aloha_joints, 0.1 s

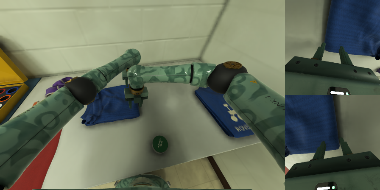R joints 97 6 -100 83 116 -89 91, 485 40 858, -2 9 -100, 20 -97 -9, 46. L joints 85 -3 -68 36 89 -110 -97, 657 78 860, 9 12 -99, -21 97 10, 46. Torso joints 269. Base. Head 0 49. Camera 174 0 1301, 66 0 -75, 0 -100 0
[1.485, -0.046, -1.179, 0.635, 1.554, -1.920, -1.690, 0.41, 1.685, 0.113, -1.745, 1.450, 2.020, -1.546, 1.586, 0.41, 0.269, 0.000, 0.000, 0.000, 0.000, 0.849]

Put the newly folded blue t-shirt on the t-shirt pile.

[1.473, -0.070, -1.186, 0.588, 1.519, -1.865, -1.729, 0.41, 1.662, 0.117, -1.753, 1.445, 1.989, -1.528, 1.576, 0.41, 0.269, 0.000, 0.000, 0.000, -0.002, 0.849]
